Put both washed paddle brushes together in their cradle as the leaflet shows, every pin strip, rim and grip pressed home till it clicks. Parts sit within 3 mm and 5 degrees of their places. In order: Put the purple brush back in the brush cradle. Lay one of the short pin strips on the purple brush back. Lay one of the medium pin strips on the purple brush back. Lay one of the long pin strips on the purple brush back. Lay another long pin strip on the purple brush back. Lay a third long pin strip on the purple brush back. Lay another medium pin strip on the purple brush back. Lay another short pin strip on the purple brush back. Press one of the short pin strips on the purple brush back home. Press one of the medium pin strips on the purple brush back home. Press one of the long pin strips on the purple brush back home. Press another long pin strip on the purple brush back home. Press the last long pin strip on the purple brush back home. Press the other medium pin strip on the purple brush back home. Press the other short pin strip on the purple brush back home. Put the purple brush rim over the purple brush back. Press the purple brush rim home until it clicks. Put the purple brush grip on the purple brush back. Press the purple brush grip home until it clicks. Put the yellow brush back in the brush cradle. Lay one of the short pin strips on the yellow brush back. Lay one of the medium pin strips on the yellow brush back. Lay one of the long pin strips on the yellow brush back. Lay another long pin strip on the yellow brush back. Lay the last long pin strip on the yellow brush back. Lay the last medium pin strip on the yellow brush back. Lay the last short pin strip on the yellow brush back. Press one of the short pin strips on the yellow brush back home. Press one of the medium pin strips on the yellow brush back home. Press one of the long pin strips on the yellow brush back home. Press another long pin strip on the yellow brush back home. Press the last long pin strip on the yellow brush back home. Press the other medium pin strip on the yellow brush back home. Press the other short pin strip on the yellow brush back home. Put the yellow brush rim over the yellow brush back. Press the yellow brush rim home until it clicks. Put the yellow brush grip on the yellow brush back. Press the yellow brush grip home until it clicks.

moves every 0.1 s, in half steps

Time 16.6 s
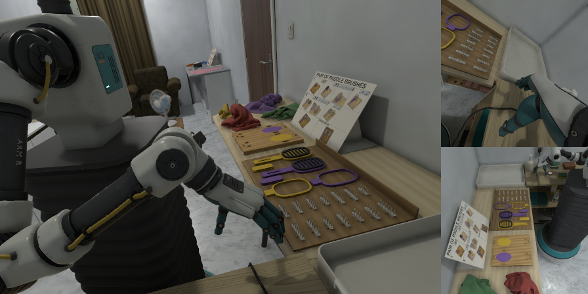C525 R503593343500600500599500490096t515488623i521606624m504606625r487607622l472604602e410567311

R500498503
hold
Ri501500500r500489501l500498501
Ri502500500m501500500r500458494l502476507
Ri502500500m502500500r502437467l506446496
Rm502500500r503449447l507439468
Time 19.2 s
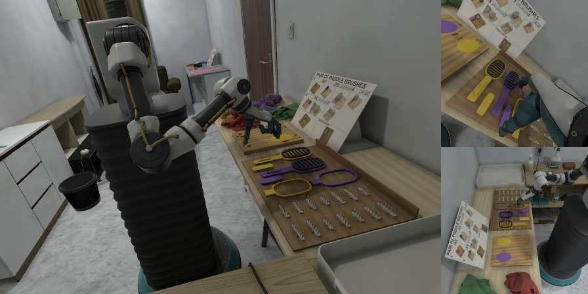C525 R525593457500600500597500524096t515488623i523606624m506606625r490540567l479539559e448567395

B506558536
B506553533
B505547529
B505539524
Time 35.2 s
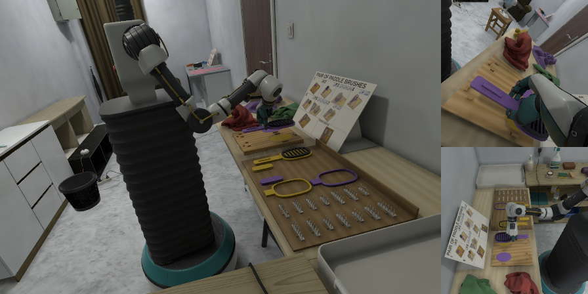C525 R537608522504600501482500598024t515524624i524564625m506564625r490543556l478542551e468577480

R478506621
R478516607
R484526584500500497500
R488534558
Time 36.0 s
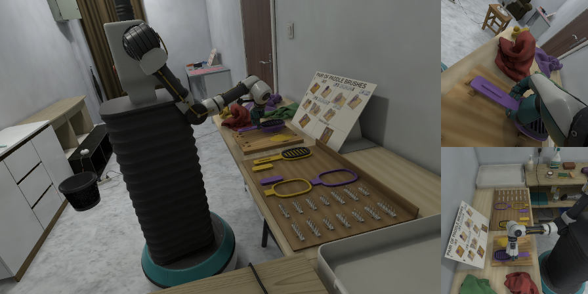C525 R532618548506600501482500598024t515524624i524564625m506564625r490543556l478542551e462576504

R497502500
hold
hold
R495504504
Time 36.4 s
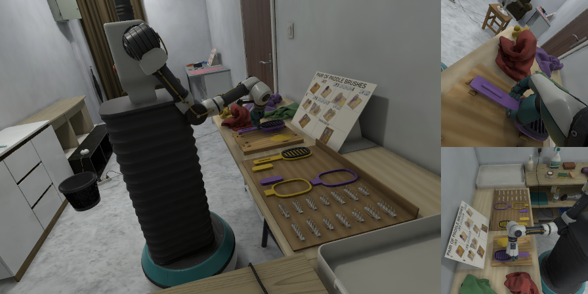C525 R532619548506600501482500598024t515524624i524563625m506564625r490543556l478542551e461576504

R494510505
R493510503502502501500
hold
R497498500501500498500
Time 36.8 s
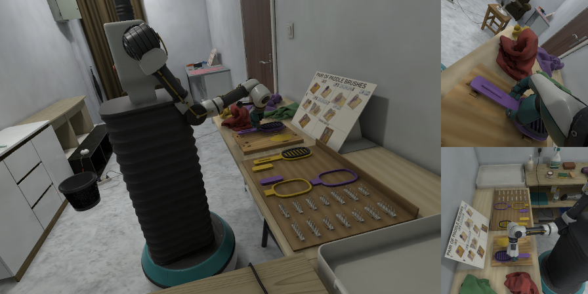C525 R531621548505600502482499598024t515524624i524563625m506564625r490543556l478542551e461576504

R499496502
hold
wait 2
R499498502
R500500503
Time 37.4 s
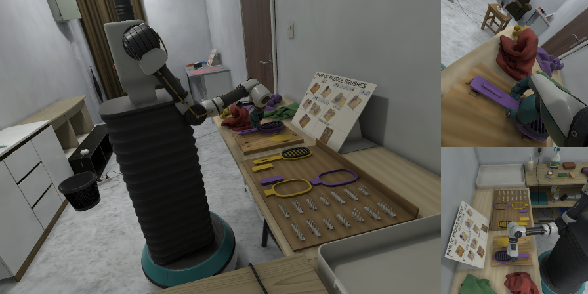C525 R531622549506600502482499598024t515524624i524563625m506564625r490543556l478542551e461576504

R499502502
R499504502
R497508500
R497508500
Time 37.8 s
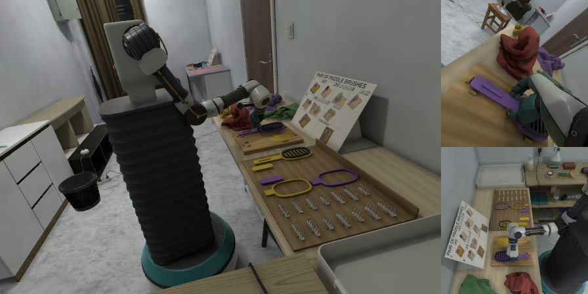C525 R532623549506600502482499598024t515524624i524563625m506564625r490543556l478542551e461576504

R497504500t504524493
hold
hold
R499498502499500502500t502518495i498491497m499492496
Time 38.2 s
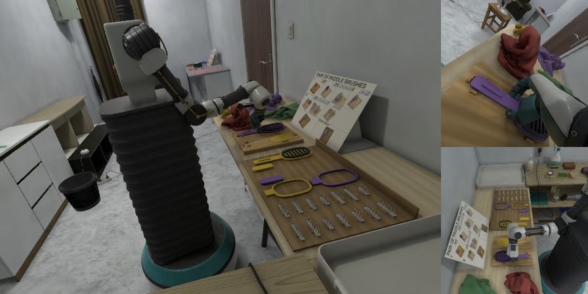C525 R532624549506600502482499598024t516524624i524563625m506564625r490543556l478542551e461576503

Rt501506499i499497499m500497499
Rt500499500i500501500m500501500
R497498500t500497500i501503500m500503500
Rt500495500i500505500m500505500
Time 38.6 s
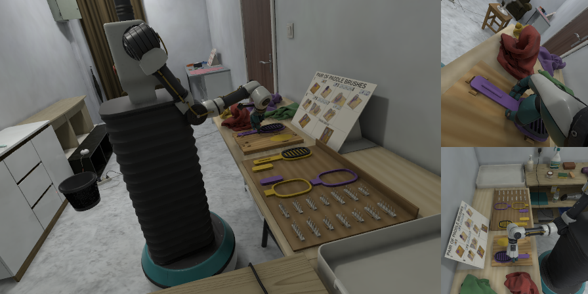C525 R532624549505600501482500598029t515522625i524566625m506566625r490543556l478542551e461576504

Rt500492500i500512500m500511500r500498504l501498502
Rt500492500m500509500r500499504l501497503
Ri500509500r500498507l500498505
Rt500499500i500505500r500500504
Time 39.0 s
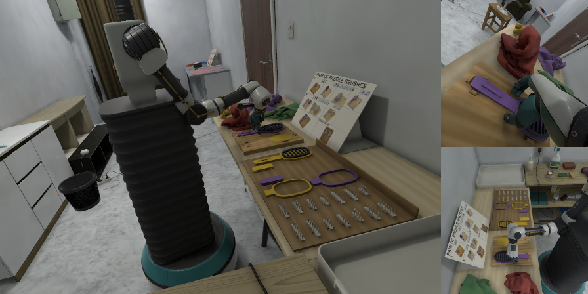C525 R532624549505600501482500598047t515514625i524576625m506576625r490541560l479539554e461576504

Rt500503500r500500504l501500503
Rt500504500r500499504l501500504
Rt500510499i499496500m500497500r500499502l501500502
Rt501516497i499492499m500494498r500500498l500501499
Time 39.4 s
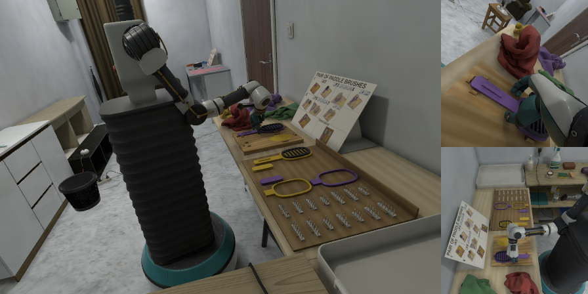C525 R532624549505600501482500598040t515520624i523577625m506574625r490540565l479539559e461576504

Rt501519496i499489499m500491498r500500497l501500497
Rt500495501i501501501m500503501r500500501l500500501
Rt499491501i501505501r500500502l500500502
R497492505t499490501i501507501r500500502l500500502
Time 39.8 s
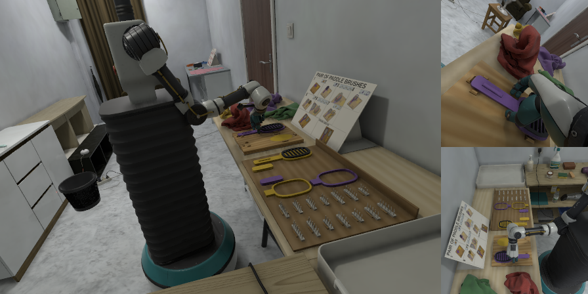C525 R532624549505600501482499598041t515519624i524574625m506575625r490540565l479539559e461576503

R498482503t500496500i501505500m500502500r500500501l500500501
R499464502i500501500
R498448499t500501500i500499500
R498444499t500501500
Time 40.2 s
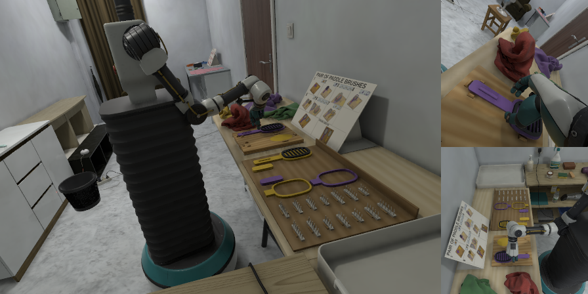C525 R532618549505600501482500598044t515517624i524577626m506576625r490540566l478539559e461576504

R497452500
R499464502
R499476502
R499486502
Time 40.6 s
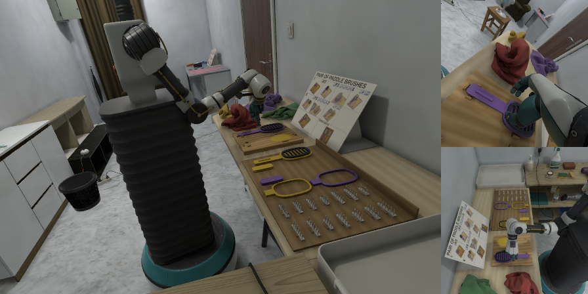C525 R532611548505600501482500598043t515518624i524576626m506576625r490540566l478539559e462575505

hold
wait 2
Rt500499500i499501500m500499500
Rt500493501i498509501m499491497
Rt500483501i496520501m499475479
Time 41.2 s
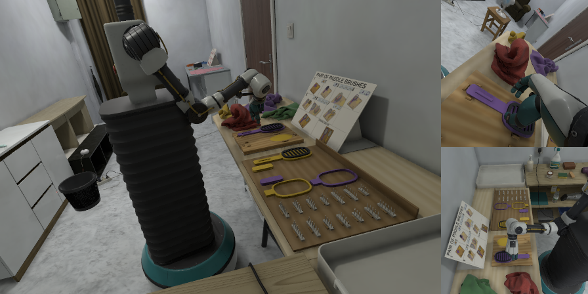C525 R532610549505600501482500598047t515514625i523582626m506570623r490540566l478539559e462575505

Rt500477500i495522500m500469459
Rt501481499i495519497m500479460
Rt500486498i496511497m500493473
Ri497505498m501499490
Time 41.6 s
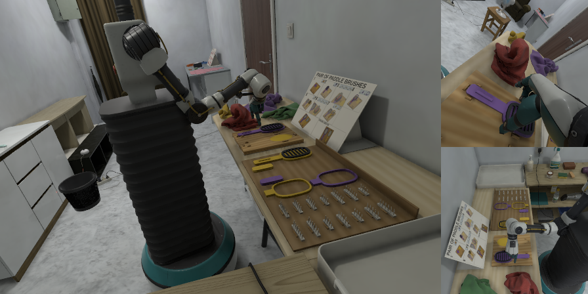C525 R532610549505600501482500598066t515491624i517602625m506543580r490540566l478539559e462575505

Rm501500495
Rm501500497
R499494494500506500500t500512501i499489501
R500488483500512500500t500516501
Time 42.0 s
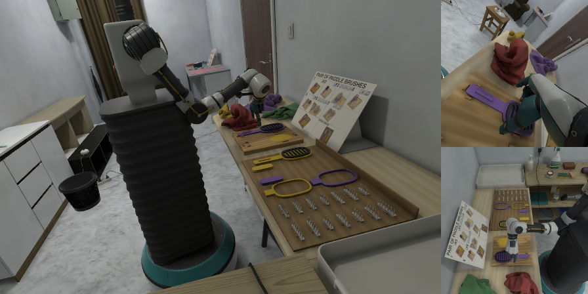C525 R532610548505600501485500599061t515495624i515599625m507543575r490540566l478539559e462575505

R505484462500524500500t500514501i500487501
R511486439500538500500t500511500i500487500
R516490416500552500500t500513500i500487500
R521494395500566500500t500512500i500488500
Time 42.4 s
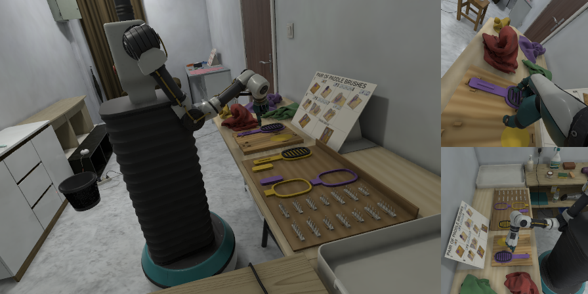C525 R535608534505600500514499599036t515512625i515583625m507543575r490540566l478539559e459579495

R525496378500576500500t500503500i500497500
R528498368500582500500t501509499i501490499m500500498r500500498l501500498
R527498365502584501500t500502500i500497500m499500500r500500501l501500500
R528496363502586501500t500498500i500499500r500500501
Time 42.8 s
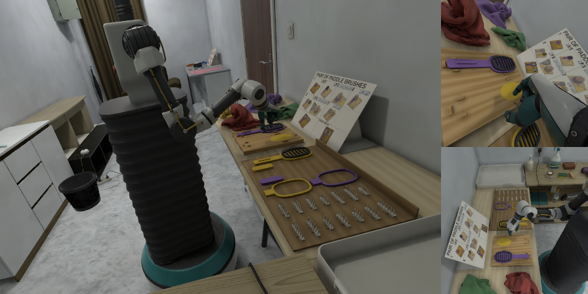C525 R541608506503600498567499575026t515518624i515575625m506543574r490540565l479539559e453582471

R528496363500588500500t500498500i500502500m500500501l500500501
R529498366500586500500
R529498366500586500500t500502500
R531498363500586500500
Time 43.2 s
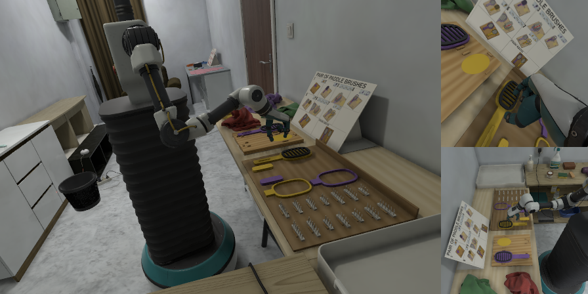C525 R547607478501600498597499522028t515517624i516576625m506543574r490540566l479539559e449577449

R530498364500586500500
R530498364500586500500
R528500363500588500500
R529500362500588500500
